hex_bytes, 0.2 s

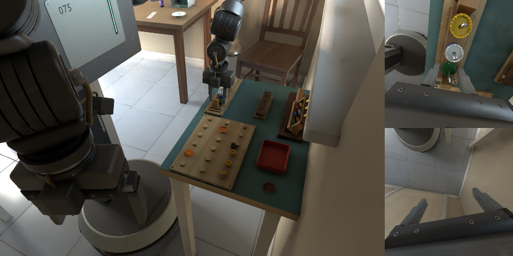R -149 316 178, 0 100 0, 100 0 -1, 110. L 73 557 796, 0 100 0, 91 0 -42, 43. Camera 588, -3 66 75, 100 5 0

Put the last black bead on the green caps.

8008008008008008000008008017C88008008009AC
